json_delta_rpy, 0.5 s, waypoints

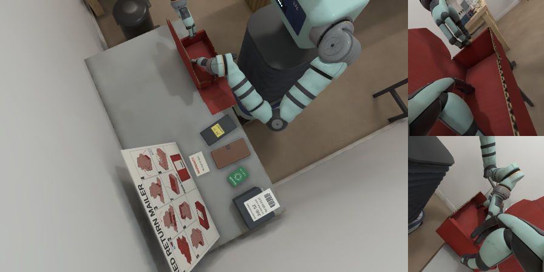R 443 -169 875, 1 2 -100, -1 100 2, 29, tips 12 18 105, 18 61 105, 4 58 103. L 451 -12 809, 1 -2 -100, -50 86 -2, 81, tips 12 16 100, 17 -91 102, 3 -96 101. Base. Camera 660 413 1772, -8 -16 -98, -90 44 0

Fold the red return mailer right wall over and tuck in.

{"right": {"position": {"x": 2.3, "y": -2.6, "z": 3.9}, "rotation": {"roll": -1.0, "pitch": 0.6, "yaw": -0.1}, "grip": 0.44, "thumb": {"thumb_x": 0.2, "thumb_y": 0.3, "thumb_z": 0.0}, "index": {"index_x": 0.0, "index_y": -1.1, "index_z": 0.0}, "middle": {"middle_x": -0.7, "middle_y": 11.4, "middle_z": 6.9}}, "left": {"position": {"x": 2.0, "y": -0.1, "z": 12.0}, "rotation": {"roll": -0.1, "pitch": 0.2, "yaw": -0.3}, "thumb": {"thumb_x": 0.6, "thumb_y": -8.3, "thumb_z": 2.4}, "index": {"index_x": 0.0, "index_y": 1.0, "index_z": 0.0}, "middle": {"middle_x": 0.0, "middle_y": 3.2, "middle_z": 1.8}}, "base": {"forward": 0.0, "left": 0.2, "turn_left": 0.0}}
